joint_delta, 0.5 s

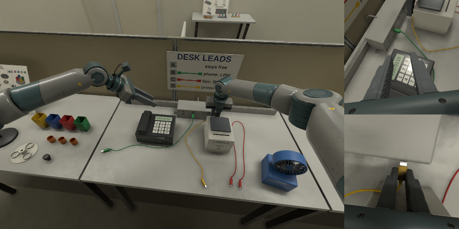R joints 79 19 -104 59 -93 66 42, 762 -165 47, 9 0 -100, 0 -100 0, 15. L joints 69 54 -71 109 -93 51 -12, 652 160 255, 33 -62 -71, -88 -47 0, 33. Torso joints 743. Base. Camera 133 10 720, 69 8 -72, 11 -99 0

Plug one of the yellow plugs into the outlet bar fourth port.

R493475509434513503457494 L500499500499501500499500 B500500500
